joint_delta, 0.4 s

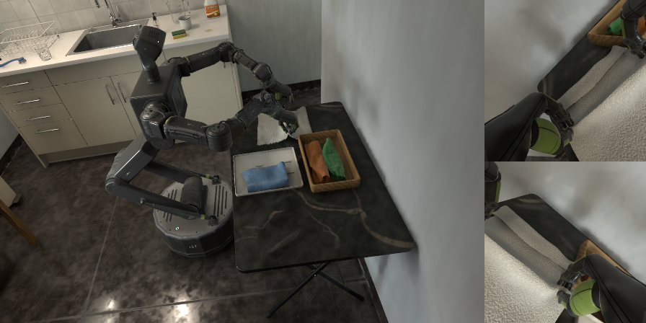R joints 89 31 -92 90 56 -68 62, 597 -105 51, 0 0 -100, 100 7 0, 3, tips 16 40 123, 23 58 125, 6 58 124, -10 43 56, -22 42 51. L joints 90 32 -94 89 59 -64 57, 598 104 51, 0 0 -100, -99 15 0, 0, tips 16 -41 122, 24 -56 125, 6 -55 124, -10 -43 56, -22 -42 51. Torso joints 255. Base. Camera 527 -1379 1029, -10 74 -66, 99 0 -15

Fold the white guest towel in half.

R544511513516546472477497t500510497i499493498m500494498r500500500l500500500 L545503514512543463488500t500490497i499506498m500505498r500500500l500500500 B500500500
